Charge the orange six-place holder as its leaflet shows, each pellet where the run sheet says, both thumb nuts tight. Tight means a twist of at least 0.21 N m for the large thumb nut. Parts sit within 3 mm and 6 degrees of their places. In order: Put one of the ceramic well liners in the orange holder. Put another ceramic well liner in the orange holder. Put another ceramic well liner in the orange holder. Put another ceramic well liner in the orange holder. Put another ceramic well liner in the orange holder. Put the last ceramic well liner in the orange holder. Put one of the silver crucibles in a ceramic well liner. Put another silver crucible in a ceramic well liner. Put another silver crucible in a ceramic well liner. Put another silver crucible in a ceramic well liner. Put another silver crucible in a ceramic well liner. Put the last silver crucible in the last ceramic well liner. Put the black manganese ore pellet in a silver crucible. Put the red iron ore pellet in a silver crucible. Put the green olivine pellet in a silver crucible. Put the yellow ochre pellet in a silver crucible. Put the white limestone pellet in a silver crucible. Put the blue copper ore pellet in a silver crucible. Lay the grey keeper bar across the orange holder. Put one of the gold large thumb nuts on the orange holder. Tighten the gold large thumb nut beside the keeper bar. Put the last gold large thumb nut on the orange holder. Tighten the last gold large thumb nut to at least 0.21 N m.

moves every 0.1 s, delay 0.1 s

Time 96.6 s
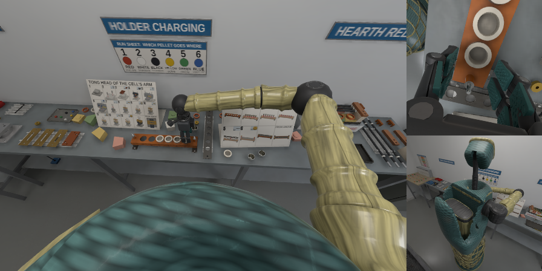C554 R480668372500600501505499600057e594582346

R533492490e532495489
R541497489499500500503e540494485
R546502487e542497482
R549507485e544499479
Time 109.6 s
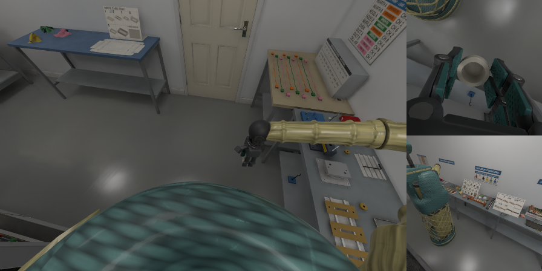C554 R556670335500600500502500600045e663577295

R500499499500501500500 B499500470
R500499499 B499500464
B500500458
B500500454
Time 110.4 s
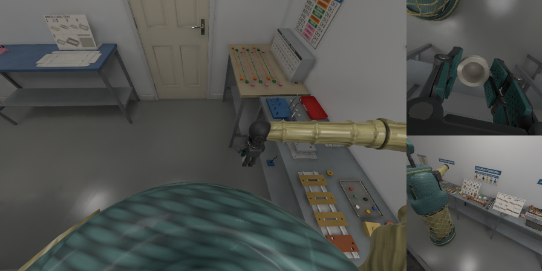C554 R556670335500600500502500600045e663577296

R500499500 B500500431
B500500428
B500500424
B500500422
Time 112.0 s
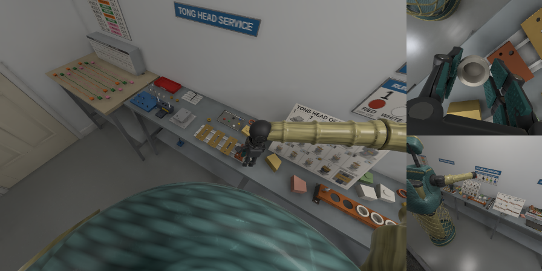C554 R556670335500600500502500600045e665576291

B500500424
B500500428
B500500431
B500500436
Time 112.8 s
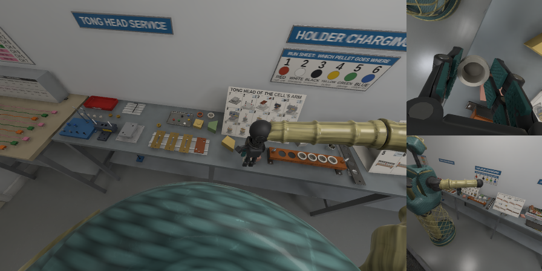C554 R556670335500600500502500600045e663576296

B500500459
B500500465
B500500471
B500500477
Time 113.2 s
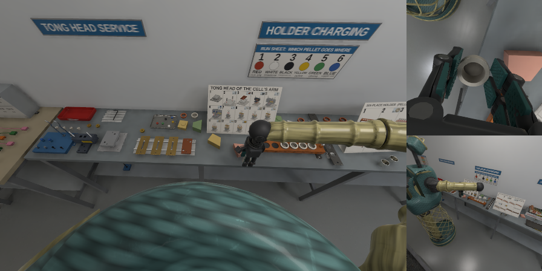C554 R556670335500600500502500600045e663577294

B500500483
R499499501 B500500489
hold
hold
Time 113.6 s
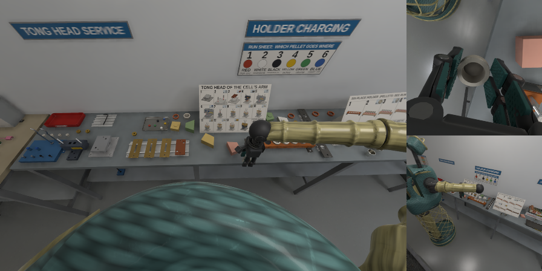C554 R556670336500600500502500600045e662576296

R499500500
hold
hold
R503494503
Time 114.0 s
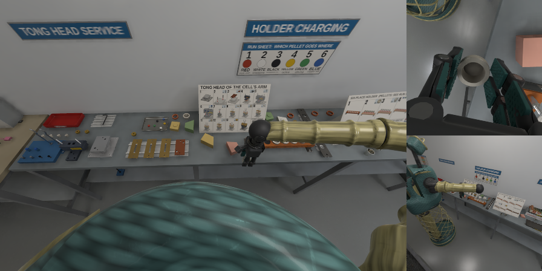C554 R556670335500600500502500600045e662576296

R508488508
R517488516
R525491523500499500500e509494486
R531495529e508496486
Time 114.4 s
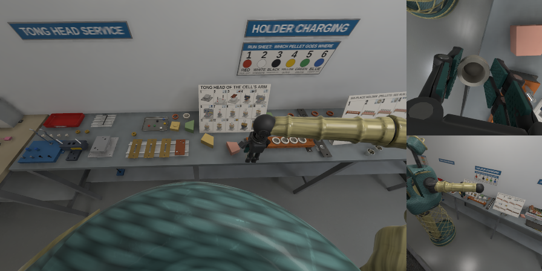C554 R563666342500600500502500600045e665573292

R535498533500499500500e508495487
R537500535500498500500e507498488
R538502535e505498491
R537504535501498499500e504501494
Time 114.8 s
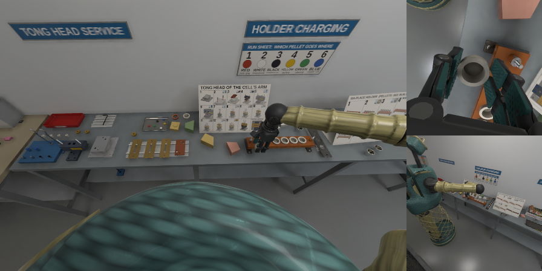C554 R578665357499600499500501600045e668572287

R536504534501498499500
R532508530
R526512525500499500500
R517515517e499507502
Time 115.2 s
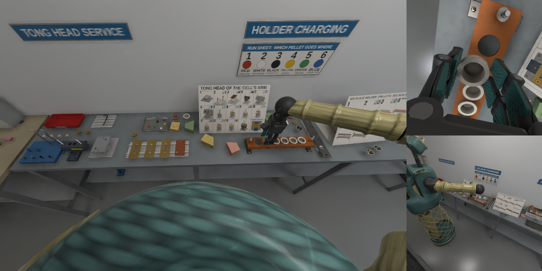C554 R593670370499600499497501600045e668573287

R509516508501499499500e498510503
R503511502
hold
hold
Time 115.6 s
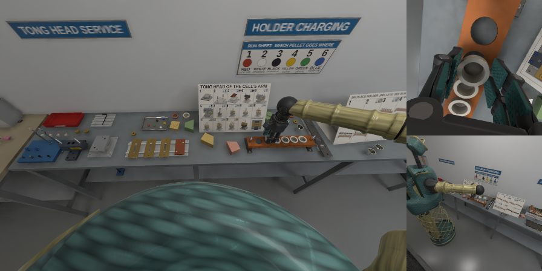C554 R595673372500600500497500600045e668574287

hold
hold
R499502501
R498504501
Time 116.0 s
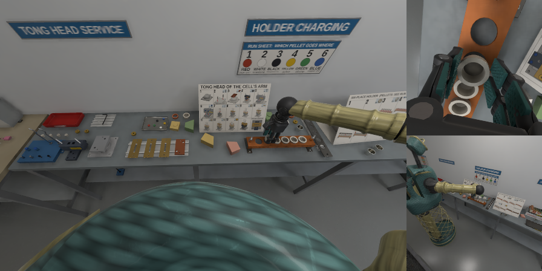C554 R595673372500600500497500600045e668574287

R498504501
R499504500
R500504500
R500505500
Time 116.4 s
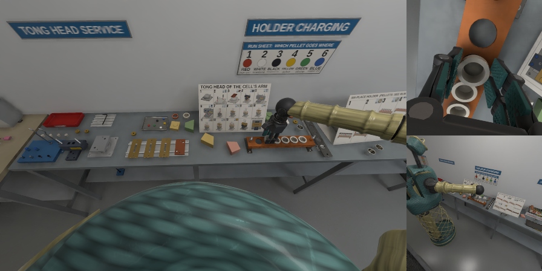C554 R595675373500600500497500600045e667575288

R500505500
R500504500
R500505500
R500505500
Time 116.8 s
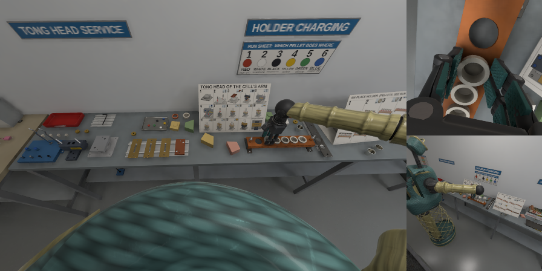C554 R595677373500600500497500600045e667575289

R499505500
R499504500
hold
hold
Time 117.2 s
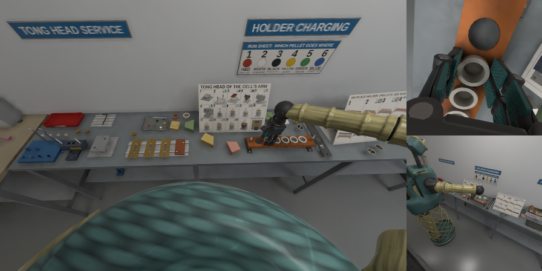C554 R595679373500600500497500600045e667576289

hold
hold
R500501500500500500512
hold
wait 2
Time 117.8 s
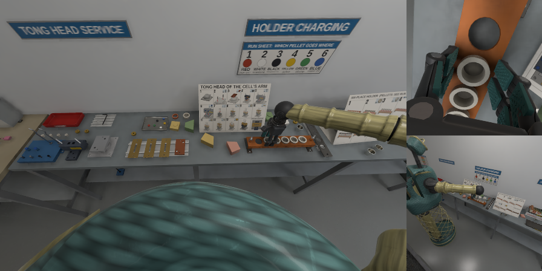C554 R595679373500600500497500600057e667576289

R498494500e501502498
R496484500
R491478500500501500500
R484476501500502500500
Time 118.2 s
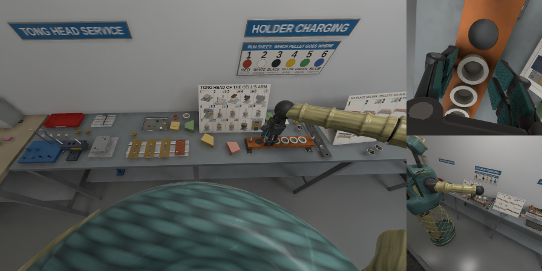C554 R594676373500600501497499600057e667575289

R475477502499504500500
R467478503499507500500e490494517
R459481503500510500500e485497522
R454484503500512500500e481494527
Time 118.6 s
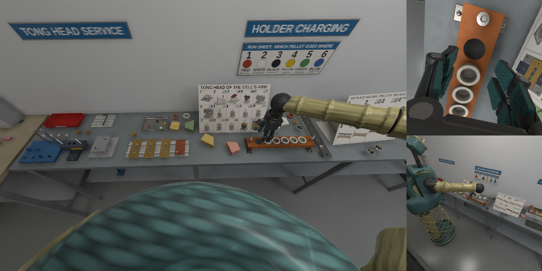C554 R582667373500600500505500600057e663572295

R449487503500513499500e476495532
R447488504500513499500e475497532
R446491503500512500500e473499532
R446491503500512500500e471499532
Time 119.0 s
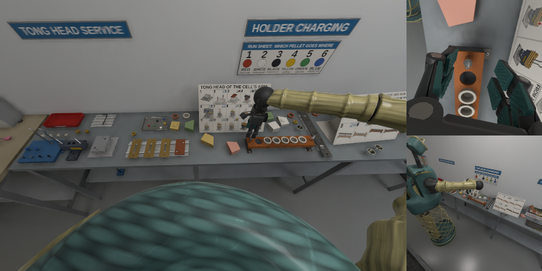C554 R563661374501600500522500598057e655570306

R447493503500513500500e468500532
R447493504501513500500e467500531
R447491504501512500503e465496530
R446492503500512500500e464498529
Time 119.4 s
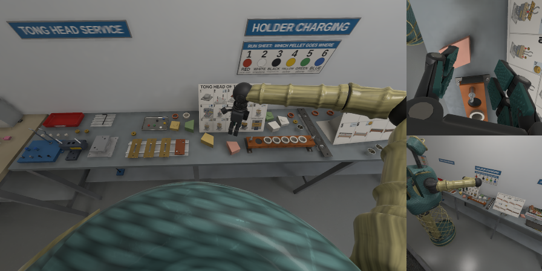C554 R537658376500600500542500591057e637570323

R447494503500513500500e462502528
R447492506501513500500e460500527
R448493510501512500500e457498526
R448494513500512501500e456499524
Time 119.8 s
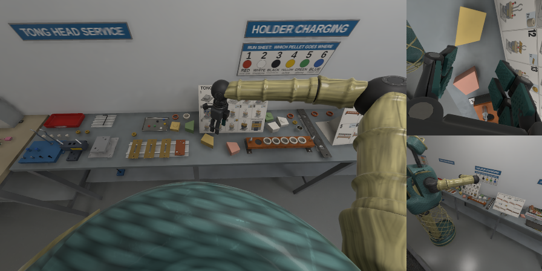C554 R515655378501600500559500581060e619570336

R451492519500513501500e458500521
R454491525501513500500e456502520
R457492530501512500500e455501518
R461494535501512500500e455502516
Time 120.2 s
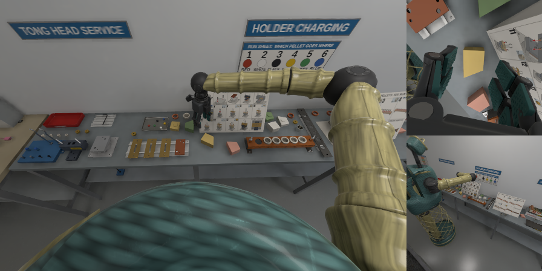C554 R494651388500600500573500568060e599570345

R466494539501513500500e458502513
R470491544501513500500e458499511
R475495543501512500500e461505509
R481497540501510500500
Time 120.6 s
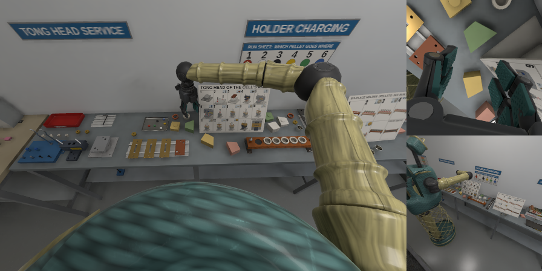C554 R479648405501600499585500553060e580570350

R486503535501509500500
R490508530502508500500
R492514526502508500500
R493520523501508500500e480518501
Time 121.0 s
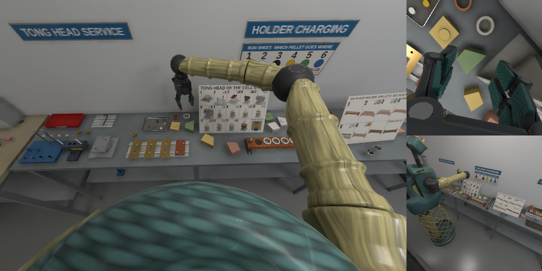C554 R473650419501600499591500541060e567574352

R493527519501508500503e480522501
R495534516501508500500e482523500
R497538512501509500500e486522498
R498544507501510500500e487526498
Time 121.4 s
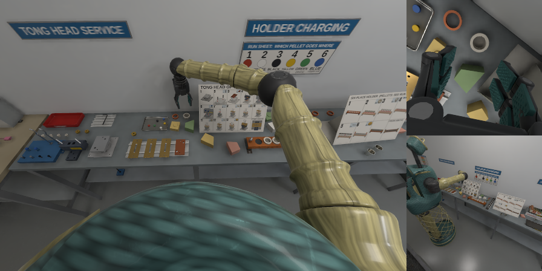C554 R470659427500600499595500530063e560580352

R500540505501509500500e490523498
R501533502501507500500e494519498
R501520501
R501509500501501500500
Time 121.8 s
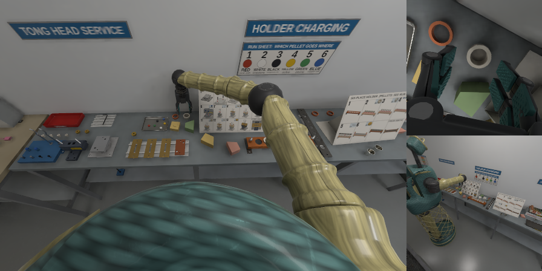C554 R470677429500600499599500517063e554591351

hold
hold
hold
hold
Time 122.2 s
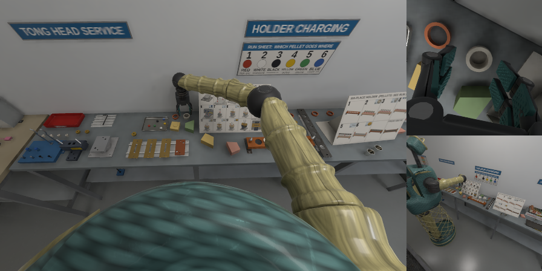C554 R470679429500600500599500516063e555591351

hold
R501500500
hold
R501500500
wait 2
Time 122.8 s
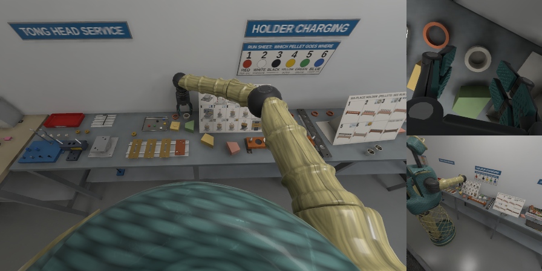C554 R470679430500600500599500517063e555591351

R502510501
R504520503
R503522502
R501517501e497512498
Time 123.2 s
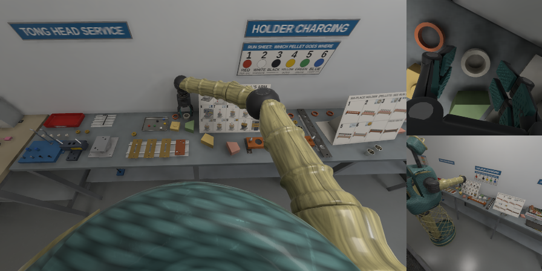C554 R471685430500600499599500516063e554595350

R500510500
R500503499
hold
R500500500500500500477
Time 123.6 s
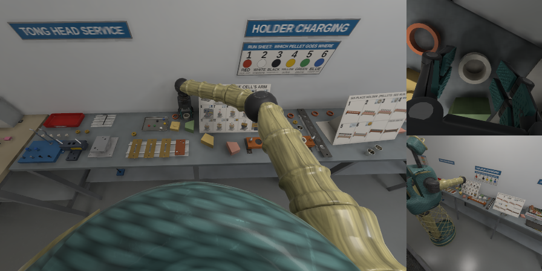C554 R471688430500600500599500516063e553597350

hold
hold
hold
hold
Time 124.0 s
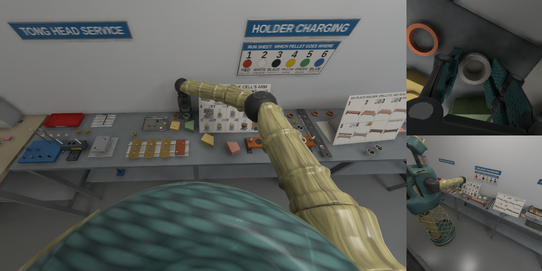C554 R471688430500600500599500516044e553597350

hold
R500487499
R500474498
R502464497500497500500e513479503
R503460494500493500500e516479503
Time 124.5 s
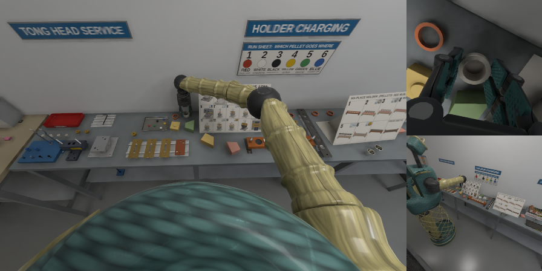C554 R472678430500600500598500518044e557590351

R504459491500491500500e519477502
R506462487499490500500e519477502
R507467483499490500500e521479501
R508471480499491500500e524481499
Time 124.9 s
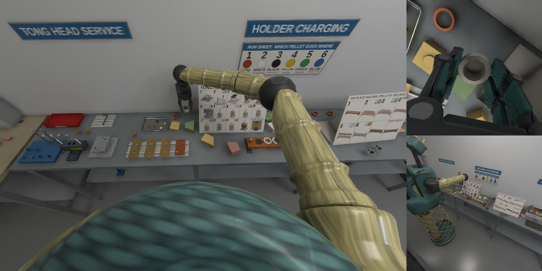C554 R474662424500600501595500532044e566580352

R510475475499491500500e526481498
R512479472499490500500e528485497
R513484468499490500500e530488496
R515488465499490500500
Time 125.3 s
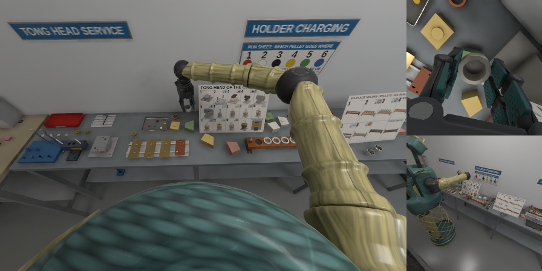C554 R479653412500600501589500545044e578573350

R518492463499489500500e533491493
R522496461498488500500e536496491
R528500460498488500500e539497489
R534502460499487500500e543496486
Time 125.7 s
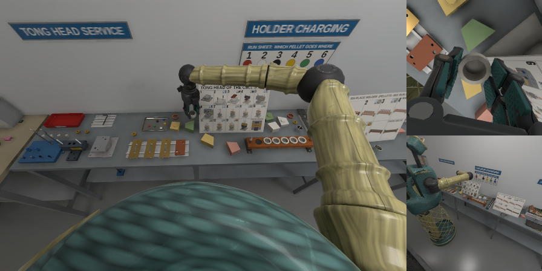C554 R488651396500600501580500560044e594570346

R540503462499486500500e546495483
R545503467498486500500e548497480
R548503474498486500500e547497478
R550504479499486499500e546498476
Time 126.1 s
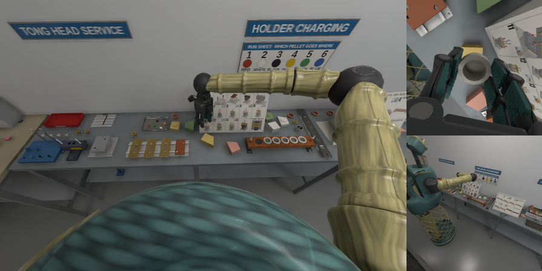C554 R504651383499600501568500573044e610568340

R553504484499486499500e545500474
R555504489499486500500e544500472
R555504493499486500500e543500470
R555504495499486500500e539500470
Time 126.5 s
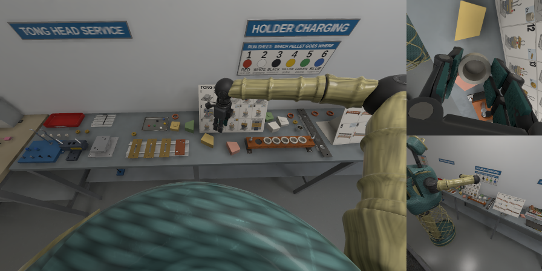C554 R530653376500600501549500587044e634568326

R554503495499486500500e538499468
R554503496500486500500e536498467
R555504495500486499500e533501467
R554502496499487500500e533500465
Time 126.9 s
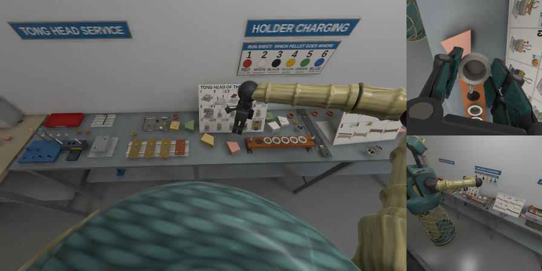C554 R553655374500600501529499596044e650568311

R552505496499487500500e528501467
R548509496500488500500e525502469
R541513496500489499500e520507474
R534517498500490499500
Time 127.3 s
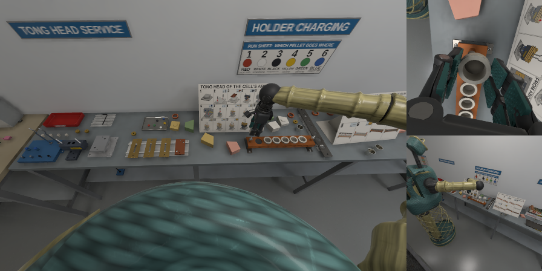C554 R574658373499600500511500599044e661569298

R525526498500490500500
R519527499500491500500
R511528498500494500500
R504522499500496500500
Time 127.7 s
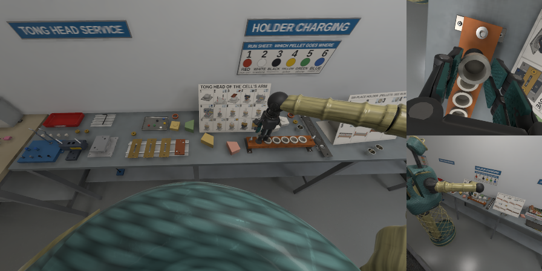C554 R583669372499600500499500600044e664572294

R501513500
hold
hold
R499499499
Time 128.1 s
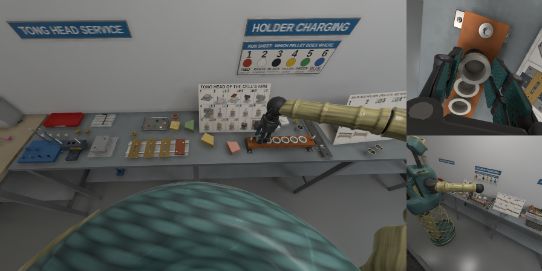C554 R583673372500600500497500600044e664573294

hold
hold
hold
R498499500
hold
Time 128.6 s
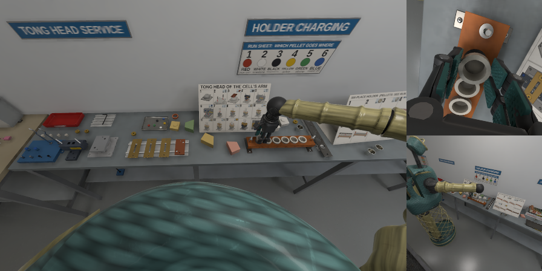C554 R583673372500600500497500600044e663573295

hold
hold
R500501500
R501503500
R501505500e501507498
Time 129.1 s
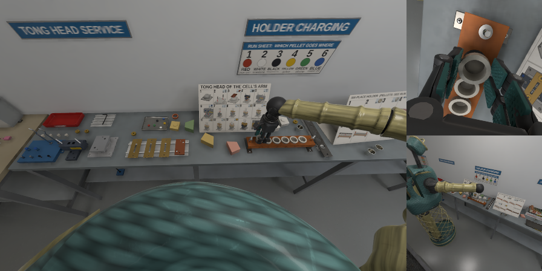C554 R583673372500600500497500600044e663573295

R500506500e501509498
R499506500
R499506500
R499505500
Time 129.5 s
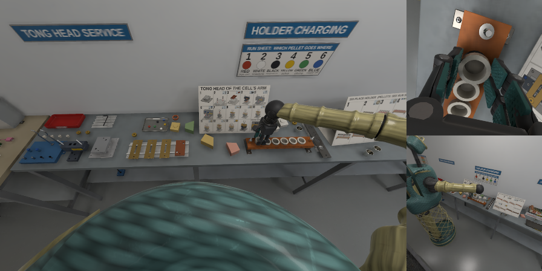C554 R583678372500600500497500600044e663578295

R500504500
R500505500
R500506500
R500504500
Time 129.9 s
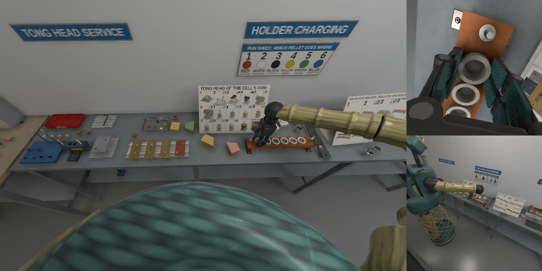C554 R583680372500600500497500600044e663579295

hold
hold
R500500500500500499513
hold
hold
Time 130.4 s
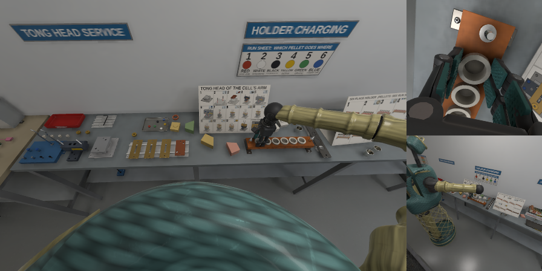C554 R583681372500600500497500600049e663579295

hold
R500498499
R501489500
R505480502
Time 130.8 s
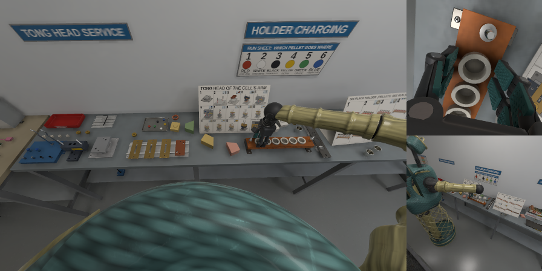C554 R583680372500600500497500600057e663578295

R513479506
R522483510e508495488
R533490514500500501500
R542497517
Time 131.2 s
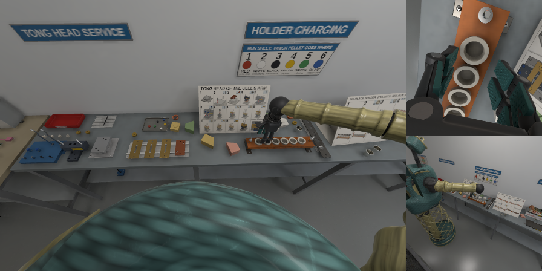C554 R591673375500600500497500600057e666576291

R547501519e506500490
R548501520500500499497e506501490
R548501520e504502493
R549500521e503501495
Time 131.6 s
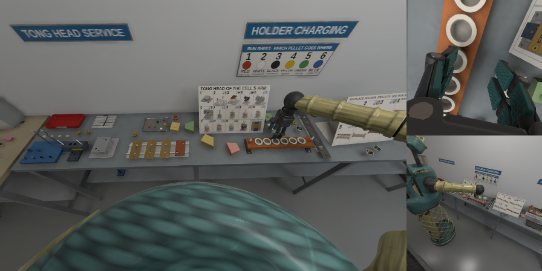C554 R611673383500600499497501600054e668575286

R549501520e502502496
R549502520e501505498
R549501521501500500500
R548504519
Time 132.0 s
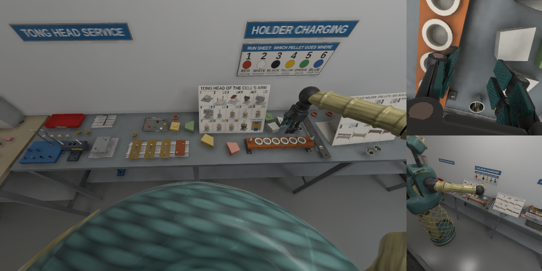C554 R630673391500600500497500600054e669576286

R547504519
R543506518e495509509
R531508514
R520508508
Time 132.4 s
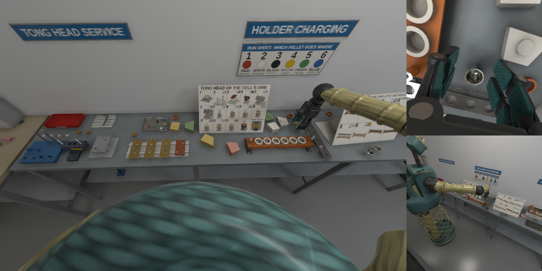C554 R653675400499600500497500600054e667579289

R509505503
hold
R499499501
hold
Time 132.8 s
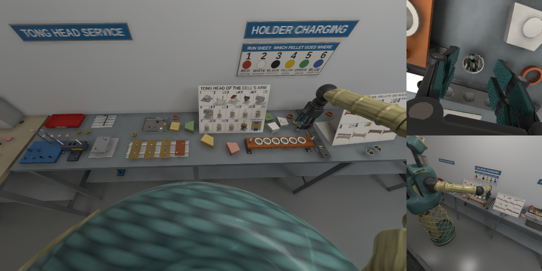C554 R656677402500600500497500600054e666580290

R499501500e501505499
R500510499e500510501
R502520499
R502521500
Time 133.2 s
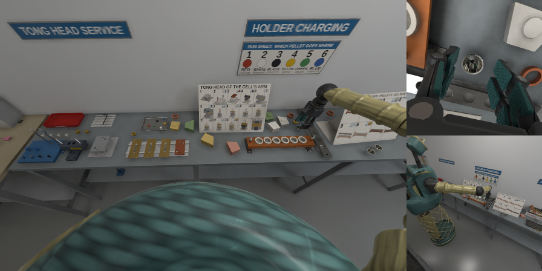C554 R657677402500600500497500600054e666580290

R500519499
R499510499
hold
hold
